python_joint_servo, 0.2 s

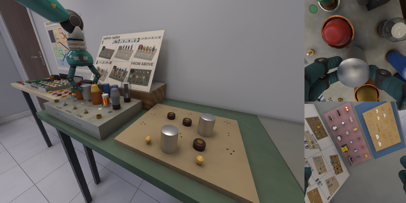R joints -26 111 70 116 -58 105 132, 297 -365 334, 0 1 -100, 0 100 1, 126, tips 0 -75 146, 12 74 147, -12 74 147. L joints 73 123 -92 102 -69 61 -16, 269 614 104, 1 0 -100, 100 -10 1, 34, tips 0 25 144, 12 -27 146, -12 -26 146. Torso joints 466. Base. Head 49 23. Camera 169 70 235, 61 69 -39, 75 -66 0
right.servo_j([-0.462, 1.936, 1.219, 2.022, -1.014, 1.840, 2.305])
right.gripper.move(0.126)
right.move_thumb(0.000, -0.075, 0.146)
right.move_index(0.012, 0.074, 0.147)
right.move_middle(-0.012, 0.074, 0.147)
left.servo_j([1.276, 2.140, -1.605, 1.773, -1.203, 1.057, -0.282])
left.gripper.move(0.034)
left.move_thumb(0.000, 0.025, 0.144)
left.move_index(0.012, -0.027, 0.146)
left.move_middle(-0.012, -0.026, 0.146)
torso.move(0.466)
base.move(0.000, 0.000, 0.000)
head.move(0.849, 0.400)

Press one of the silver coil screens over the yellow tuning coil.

left.servo_j([1.263, 2.125, -1.621, 1.771, -1.207, 1.026, -0.279])
left.gripper.move(0.019)
left.move_thumb(0.000, -0.005, 0.131)
left.move_index(0.012, -0.001, 0.137)
left.move_middle(-0.012, -0.001, 0.137)
